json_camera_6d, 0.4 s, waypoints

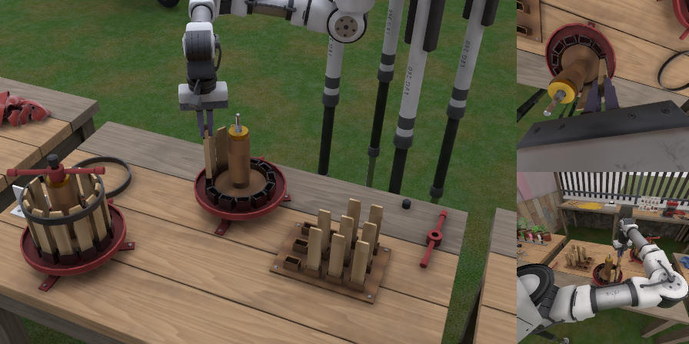R -127 -101 1380, 1 79 62, -99 8 -8, 8. Base. Camera 1016, -1 -78 -62
{"arm": {"position": [-0.127, -0.101, 1.380], "rotation": [0.111, 0.614, -0.782, -0.994, 0.078, -0.080], "gripper": 0.008}, "base": [0.000, 0.000, 0.000]}

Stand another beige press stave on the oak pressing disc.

{"arm": {"position": [-0.127, -0.095, 1.384], "rotation": [0.111, 0.616, -0.780, -0.994, 0.076, -0.081], "gripper": 0.000}, "base": [0.000, 0.000, 0.000]}
